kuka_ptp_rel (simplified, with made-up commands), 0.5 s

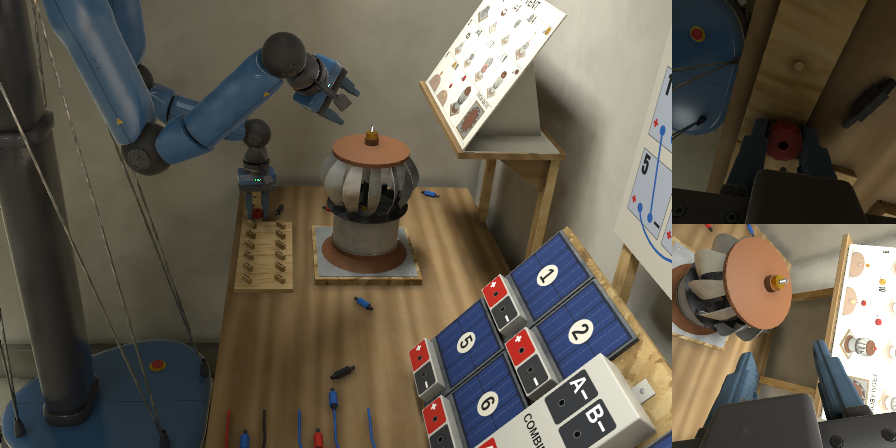R joints 13 14 120 46 -98 -122, 565 -160 448, 52 62 -59, 48 36 80, 52. L joints -7 -5 81 0 -76 107, 380 178 26, 0 0 -100, 99 17 0, 31. Torso joints 804. Base. Camera 451 -1423 893, 8 87 -49, 100 -6 4

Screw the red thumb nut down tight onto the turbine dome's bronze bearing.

R: PTP_REL {A1 0.02, A2 -0.03, A3 0.05, A4 0.03, A5 0.00, A6 -0.01}
L: PTP_REL {A1 0.02, A2 -0.61, A3 3.12, A4 0.14, A5 -2.33, A6 0.21}
L: GRIP(0.0)
